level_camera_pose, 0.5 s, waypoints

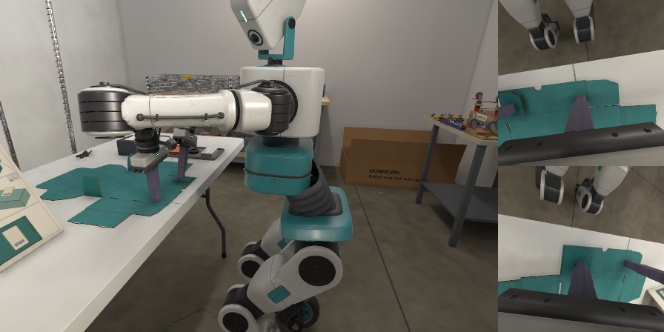R -253 395 997, -9 91 -42, -18 -42 -89, 0. L -291 402 816, 1 100 9, -21 9 -97, 0. Base. Camera 1157, 1 33 94, 100 -2 0
R437599499491591458482458411000 L427600454501600509479509403000 B500500500

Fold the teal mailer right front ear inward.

R434594488495597475480474405000 L427600455502599510479510403000
